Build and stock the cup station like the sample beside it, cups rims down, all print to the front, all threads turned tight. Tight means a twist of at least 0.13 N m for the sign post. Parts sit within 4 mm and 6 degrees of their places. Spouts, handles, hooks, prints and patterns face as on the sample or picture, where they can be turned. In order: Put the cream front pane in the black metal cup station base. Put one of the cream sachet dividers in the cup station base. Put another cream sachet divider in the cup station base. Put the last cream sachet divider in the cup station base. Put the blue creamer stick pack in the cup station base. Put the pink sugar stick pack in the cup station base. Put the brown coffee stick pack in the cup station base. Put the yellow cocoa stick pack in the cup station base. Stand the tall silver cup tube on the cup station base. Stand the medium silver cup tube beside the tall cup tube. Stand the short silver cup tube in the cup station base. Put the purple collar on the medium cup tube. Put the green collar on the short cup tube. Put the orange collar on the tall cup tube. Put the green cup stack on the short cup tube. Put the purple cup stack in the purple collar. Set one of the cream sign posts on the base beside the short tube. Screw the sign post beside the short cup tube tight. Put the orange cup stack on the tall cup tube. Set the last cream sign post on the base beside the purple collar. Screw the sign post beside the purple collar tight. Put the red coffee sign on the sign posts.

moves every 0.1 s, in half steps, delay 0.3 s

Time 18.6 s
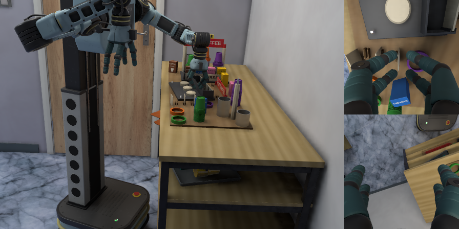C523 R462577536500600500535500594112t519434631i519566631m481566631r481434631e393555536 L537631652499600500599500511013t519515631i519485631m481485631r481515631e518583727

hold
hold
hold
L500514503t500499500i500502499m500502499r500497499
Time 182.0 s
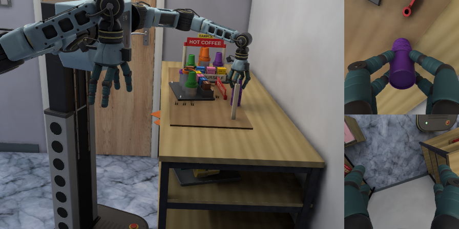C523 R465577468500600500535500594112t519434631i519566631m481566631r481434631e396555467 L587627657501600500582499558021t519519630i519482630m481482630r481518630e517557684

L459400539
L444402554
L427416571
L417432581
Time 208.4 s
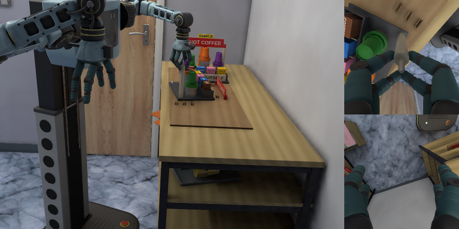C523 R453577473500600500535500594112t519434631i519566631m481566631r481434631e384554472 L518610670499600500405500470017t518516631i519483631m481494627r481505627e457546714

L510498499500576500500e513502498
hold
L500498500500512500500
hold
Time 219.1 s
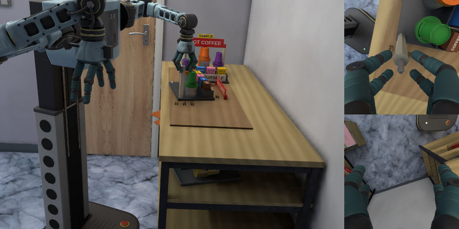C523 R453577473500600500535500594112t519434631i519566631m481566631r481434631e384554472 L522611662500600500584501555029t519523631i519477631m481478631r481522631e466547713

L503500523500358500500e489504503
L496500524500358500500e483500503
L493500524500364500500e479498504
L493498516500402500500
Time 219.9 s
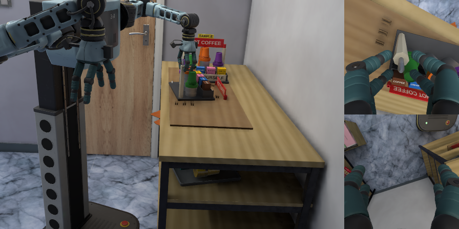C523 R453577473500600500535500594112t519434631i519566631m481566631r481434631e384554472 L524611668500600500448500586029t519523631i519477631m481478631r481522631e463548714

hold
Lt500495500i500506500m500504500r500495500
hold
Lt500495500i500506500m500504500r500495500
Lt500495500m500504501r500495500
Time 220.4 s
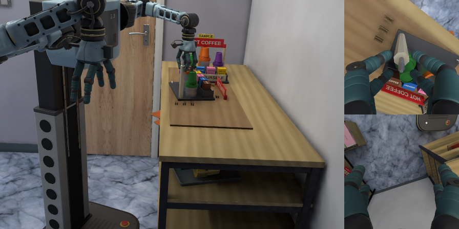C523 R453577473500600500535500594112t519434631i519566631m481566631r481434631e384554472 L524611668500600500447500585025t519520631i519480631m481479631r481520631e463547714

Lt500499500i500501499m500504500r500495500
Lm500505500r500495500
Lt500501500m500505500r500495500
Lm500505500r500495500
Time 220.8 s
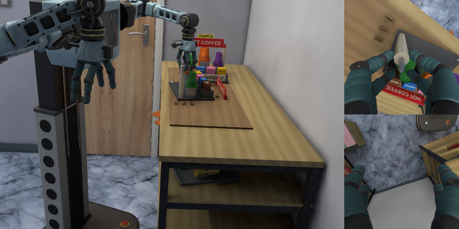C523 R453577473500600500535500594112t519434631i519566631m481566631r481434631e384554472 L524611668500600500447500585020t519518632i519481632m481483631r481515631e463547714

Li500501500m500505500r500495500
Lm500505500r500495500
Lm500505500r500495500
Lm500505500r500496500
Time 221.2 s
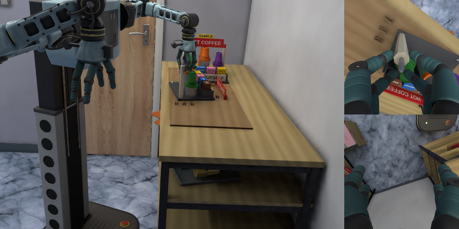C523 R453577473500600500535500594112t519434631i519566631m481566631r481434631e384554472 L524611668500600500447500585021t519519632i519481631m481489631r481509631e463547714

Lt500495499i500507498m500505498r500494498
Lt500486495i500520492m500517490r500482490
Lt500479490i500531484m500528481r500472481
Lt500477488i500534480m500530478r500470477
L500498497501516499500i500534480m500530479r500470478
L501498493501546499500
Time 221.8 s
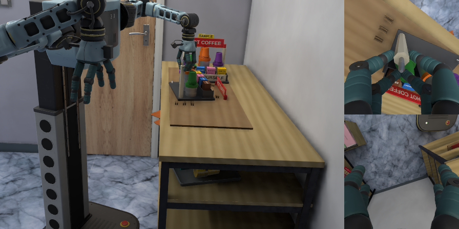C523 R453577473500600500535500594112t519434631i519566631m481566631r481434631e384554472 L524611669500600500447500585016t519516630i519483631m481494630r481504630e463547714

L503498486500582500500
L501498482500616500500
L500498477500636500500
L494498477500648500500e513506498
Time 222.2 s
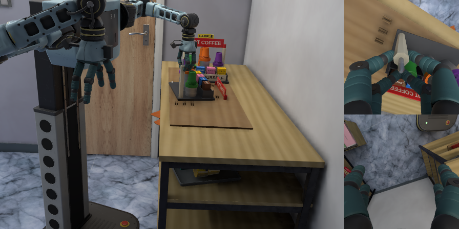C523 R453577473500600500535500594112t519434631i519566631m481566631r481434631e384554472 L524611668500600500465500594016t519515630i519483631m481495630r481504630e464547713

L490498479500652500500
L486498480500652500500
L480498483500652500500
L476498487500652500500
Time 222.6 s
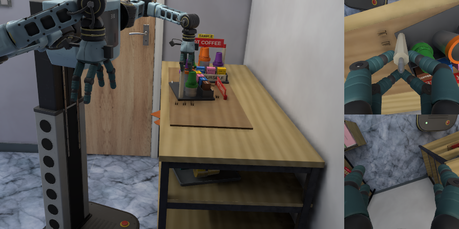C523 R454577473500600500535500594112t519434631i519566631m481566631r481434631e384554472 L524611664500600500543500590016t519515630i519483631m481495630r481504630e466548713

L476498493500652500500e487500504
L475498497500654500500e486502503
L473498504500654500500e482502502
L475498509500654500500
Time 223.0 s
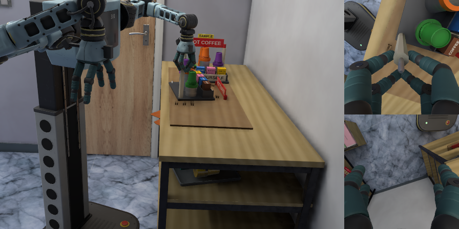C523 R453577473500600500535500594112t519434631i519566631m481566631r481434631e384554472 L521611661500600500597500525016t519515630i519483631m481495630r481504630e465547713

L477498514500652500500
L480498517500652500500
L485498521500652500500e475496503
L489498526500652500500e476496502
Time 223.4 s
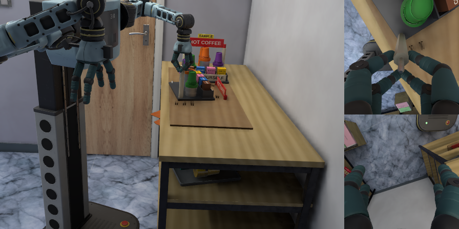C523 R453577472500600500535500594112t519434631i519566631m481566631r481434631e384554472 L517611662500600500581500442016t519515630i519483631m481495630r481504630e462547714

L493498524500642500500e477500503
L497498523499624499500
L502498518499598499500
L502498513500572500500
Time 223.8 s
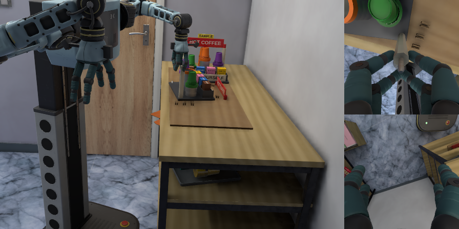C523 R453577473500600500535500594112t519434631i519566631m481566631r481434631e384554472 L515611665499600500509500400016t519515630i519483631m481495630r481504630e458546714

L501498510500552500500
L501498507500542500500
L501498507500538500500
L501498507500536500500
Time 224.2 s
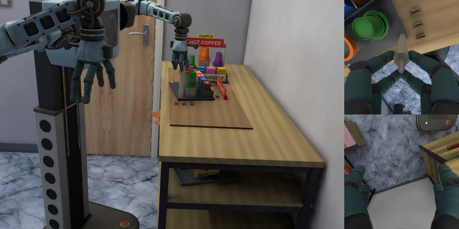C523 R453577473500600500535500594112t519434631i519566631m481566631r481434631e384554472 L515611668499600500459500409016t519515630i519483631m481495630r481504630e456546714

L503498506499536499500
L503498506499536499500
L503498506499536499500
L503498506500536500500e499506501
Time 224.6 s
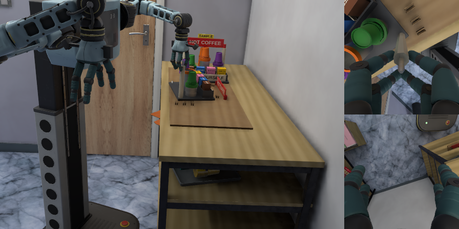C523 R453577473500600500535500594112t519434631i519566631m481566631r481434631e384554472 L516611668499600500443500418016t519515630i519483631m481495630r481504630e456545714

L503498506500536500500
L504498504500536500500
L504498504500536500500
L504498504500536500500
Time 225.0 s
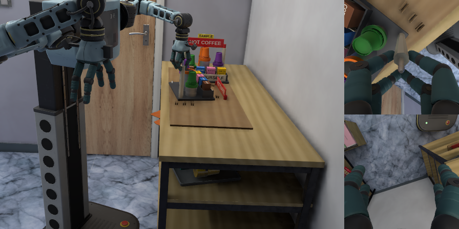C523 R453577473500600500535500594112t519434631i519566631m481566631r481434631e384554472 L517611669499600500427500432016t519515630i519483631m481495630r481504630e456546714

L504498504500536500500
L504498504500536500500
L504498504499534499500
L504498504499536499500
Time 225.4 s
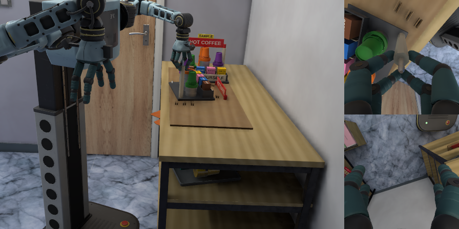C523 R453577473500600500535500594112t519434631i519566631m481566631r481434631e384554472 L517611670499600500413500450016t519515630i519483631m481495630r481504630e457546714

L506498503500536500500
L506498503500536500500
L506498503500536500500
L506498503500536500500
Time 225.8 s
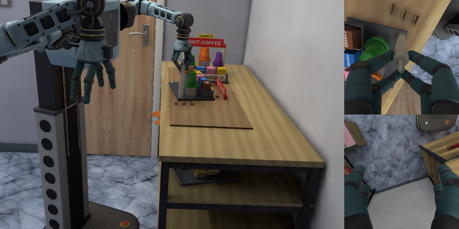C523 R453577473500600500535500594112t519434631i519566631m481566631r481434631e384554472 L518611670500600500406500467016t519515630i519483631m481495630r481504630e457545714

L504498501500536500500e501506501
L506498500500536500500
L506498500500536500500
L506498500500536500500
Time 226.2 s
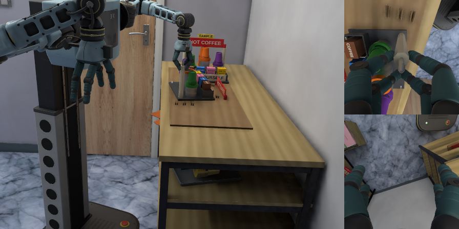C523 R453577473500600500535500594112t519434631i519566631m481566631r481434631e384554472 L519611671500600501401500487016t519516630i519483631m481495630r481504630e458545714

L504498501499530499500
hold
hold
L500498500
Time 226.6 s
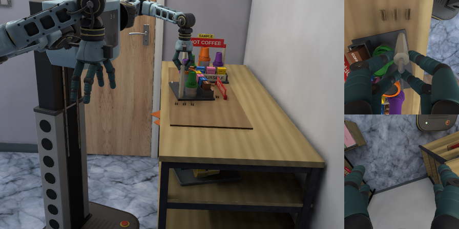C523 R453577473500600500535500594112t519434631i519566631m481566631r481434631e384554472 L520611671500600501400500507016t519516630i519483631m481495630r481504630e458546714

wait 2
L500498500500498500500t500489496i500519492m500516491r500484491
L497498500500490500500t500499500i500499500m500501500r500501500
L494498500500464500500t500502500i500498500m500498500r500502500
L489498500500434500500t500503500i500496500m500496500r500504500
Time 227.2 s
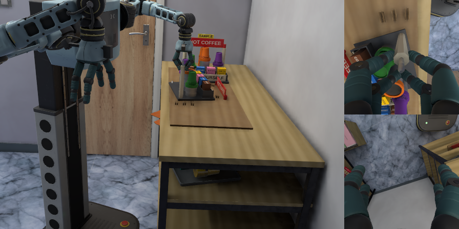C523 R453577473500600500535500594112t519434631i519566631m481566631r481434631e384554472 L520611671500600500401500511016t519516630i519483631m481495630r481504630e458546714

L483500497500400500500t500508500i500492500m500486500r500513500e487500502
L479500493500374500500t500508500i500494500m500486500r500515500e487504502
L477500489500360500500t500505500i500498500e492506500
L480498486500352500500t500499500m500494500
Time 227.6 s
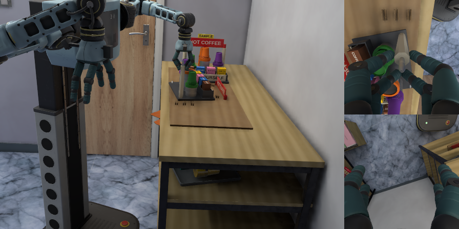C523 R453577473500600500535500594112t519434631i519566631m481566631r481434631e384554472 L520611671500600500401500488023t519520631i519480631m481491630r481508631e457545714

L483500483500352500500t500497500
L489500480500350500500
L494500477500350500500e510502501
L497500477499350499500e511506500
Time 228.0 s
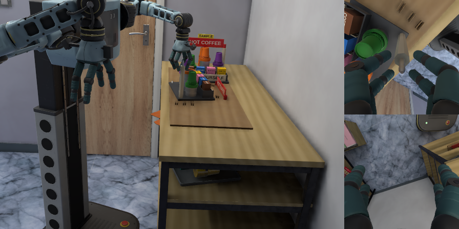C523 R453577473500600500535500594112t519434631i519566631m481566631r481434631e384554472 L516611668500600501447500415031t519524631i519477631m481478631r481522631e456546714

L503498477499350499500e520510497
L507498479500350500500
L513498482500350500500
L515500484500350500500
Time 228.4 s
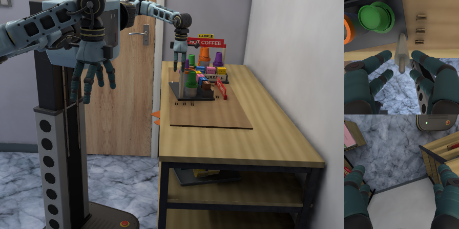C523 R453577473500600500535500594112t519434631i519566631m481566631r481434631e384554472 L515611665500600500519500402030t519523631i519477631m481478631r481522631e458546714

L518500490500352500500
L518500493499360499500e518506498
L514498497499398499500
hold
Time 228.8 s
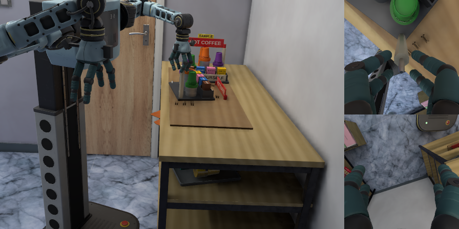C523 R453577473500600500535500594112t519434631i519566631m481566631r481434631e384554472 L518611662500600500586500449030t519523631i519477631m481478631r481522631e463547714

L500500500500478500500
hold
hold
hold
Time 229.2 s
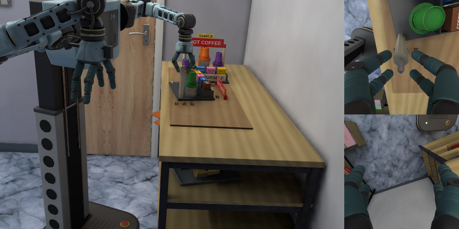C523 R453577473500600500535500594112t519434631i519566631m481566631r481434631e384554472 L520611661500600500600500501030t519523631i519477631m481478631r481522631e464547713

hold
L499498501t500495500i500505500m500504500r500496500
hold
Lt500495500i500505500r500496500
Lt500495500i500505500m500504500r500496500
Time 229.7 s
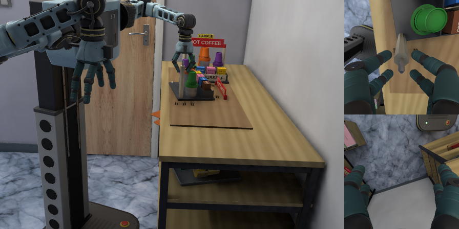C523 R453577473500600500535500594112t519434631i519566631m481566631r481434631e384554472 L520611661500600500600500503026t519521631i519479631m481479631r481521631e464547713

Lt500498500i500500501m500504500r500496500
Lt500501500i500499500r500496500
Lm500504501r500496501
Li500500499m500504500r500496500
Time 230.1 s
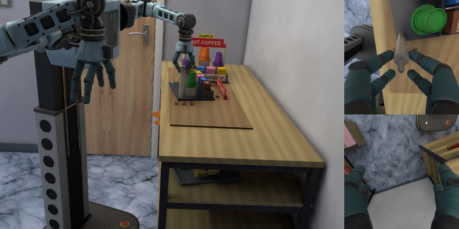C523 R453577473500600500535500594112t519434631i519566631m481566631r481434631e384554472 L520611661500600500600500503020t519517631i519481632m481483631r481517631e464547713

Lm500504500r500495500
Lm500505500r500495500
Lm500505500r500495500
Lm500505500r500495500
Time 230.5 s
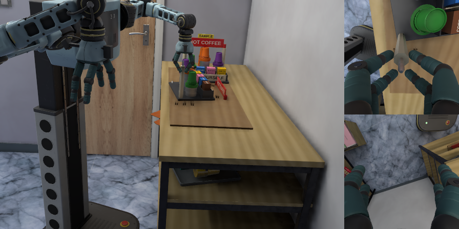C523 R453577473500600500535500594112t519434631i519566631m481566631r481434631e384554472 L520611661500600500600500503022t519519631i519480631m481487631r481512631e464547713

Lm500505500r500495500
Lt500499500i500501500m500501500r500499500
Lt500490497i500514496m500512494r500487494
Lt500495500i500504500m500503500r500497500
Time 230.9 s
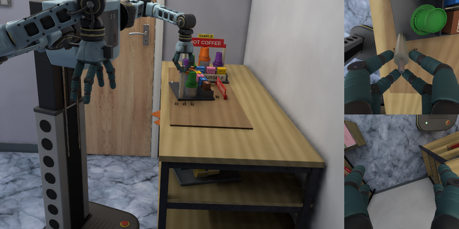C523 R453577473500600500535500594112t519434631i519566631m481566631r481434631e384554472 L520611661500600500600500503022t519519631i519480631m481493631r481507631e464547713

Lt500496499i500506498m500507497r500493497
Lt500488495i500519492m500519490r500481489
Lt500480490i500531484m500530480r500470479
Lt500478489i500533482m500532478r500468477
L496498501500506500500i500533481m500532477
L494498500500516500500
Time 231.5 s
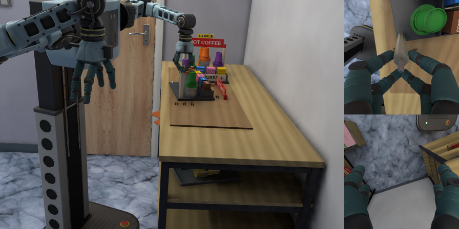C523 R453577473500600500535500594112t519434631i519566631m481566631r481434631e384554472 L520611661500600500600500502016t519515630i519483631m481495631r481504631e464547713

L492498500500528500500
L492498500500534500500
L492498500500536500500
L490498501500536500500
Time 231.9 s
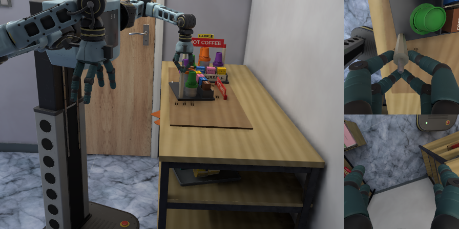C523 R453577473500600500535500594112t519434631i519566631m481566631r481434631e384554472 L520611661500600500600500495016t519515630i519483630m481495631r481504631e464547713

L492498503500536500500
L492498503500536500500
L492498503500534500500
L492498503501534499500
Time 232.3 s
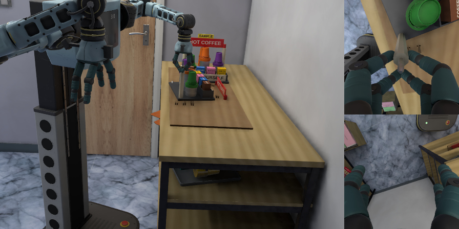C523 R453577473500600500535500594112t519434631i519566631m481566631r481434631e384555472 L519611661500600500597500475016t519515630i519483630m481495631r481504631e463547713

L492498503501534499500
L492498503500536500500
L492498503500536500500
L493498504500536500500e492502503
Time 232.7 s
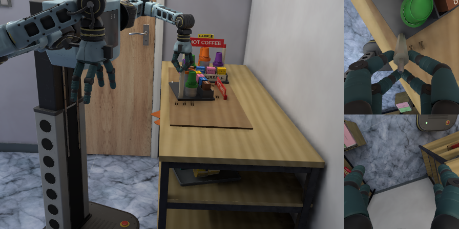C523 R453577473500600500535500594112t519434631i519566631m481566631r481434631e384555472 L518611662500600500589500454016t519515630i519483630m481495631r481504631e462547714

L493498504500536500500e490506504
L493498504500536500500
L493498504500536500500
L493498507500536500500
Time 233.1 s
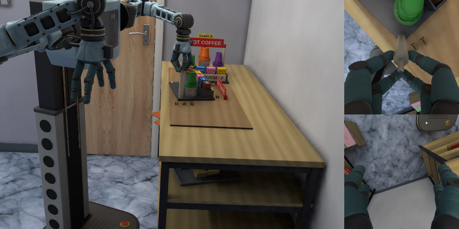C523 R453577473500600500535500594112t519434631i519566631m481566631r481434631e384555472 L517611662500600500577500436016t519515630i519483630m481495631r481504631e461547714

L493498507500536500500
L494498506500534500500
L494498506500534500500
L494498506499534499500
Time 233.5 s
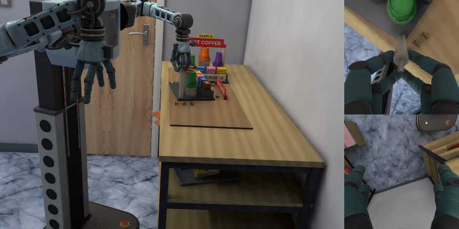C523 R453577473500600500535500594112t519434631i519566631m481566631r481434631e384554472 L516611663499600500564500423016t519515630i519483630m481495631r481504631e460547714

L493498507499536499500
L494498509501536499500
L496498507501536499500
L496498507500536500500
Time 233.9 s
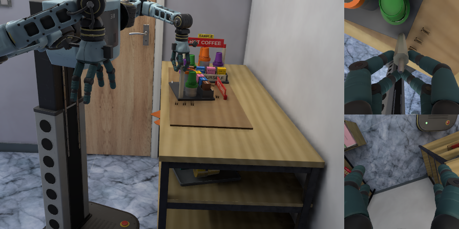C523 R453577473500600500535500594112t519434631i519566631m481566631r481434631e384554472 L516611664500600499545500411016t519515630i519483630m481495631r481504631e459546714

L496498507500536500500
L496498507500534500500
L496498507500534500500
L497498509500536500500e493504501
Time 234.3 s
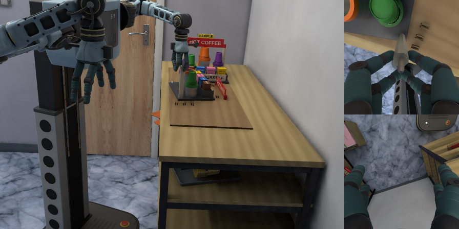C523 R453577473500600500535500594112t519434631i519566631m481566631r481434631e384554472 L515611664500600500526500403016t519515630i519483630m481495631r481504631e458546714

L497498509500536500500e493506501
L497498509500536500500
L497498509500534500500
L497498509499536499500
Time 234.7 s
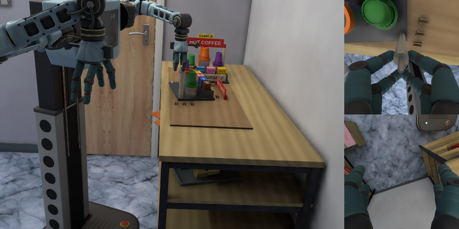C523 R453577472500600500535500594112t519434631i519566631m481566631r481434631e384554472 L515611665499600500508500400016t519515630i519483630m481495631r481504631e457546714

L499498507499536499500
L499498507499536499500
L500498508501534499500
L500498508501534499500
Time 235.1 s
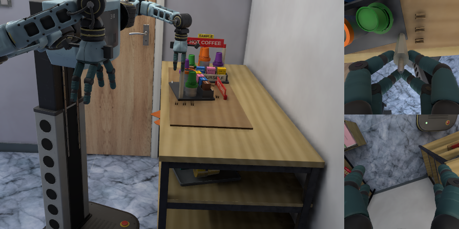C523 R453577472500600500535500594112t519434631i519566631m481566631r481434631e384554472 L515611666499600500487500401016t519515630i519483630m481495631r481504631e457546714

L500498508500536500500
L500498508500536500500
L501498507500536500500
L501498507500534500500
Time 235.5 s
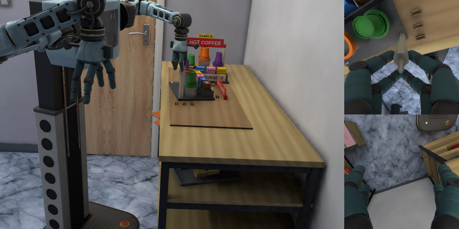C523 R453577472500600500535500594112t519434631i519566631m481566631r481434631e384554472 L515611667500600500468500405016t519515630i519483630m481495631r481504631e456546714

L501498507499534499500
L501498507499536499500
L501498507499536499500e499508499
L503498506500536500500
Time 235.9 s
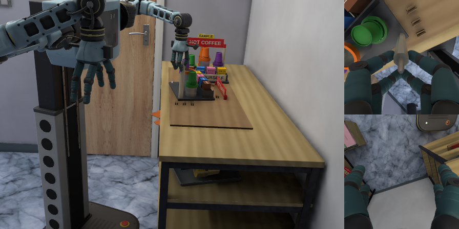C523 R453577473500600500535500594112t519434631i519566631m481566631r481434631e384554472 L516611668499600500449500414016t519515630i519483630m481495631r481504631e456545714

L503498506500530500500
hold
hold
hold
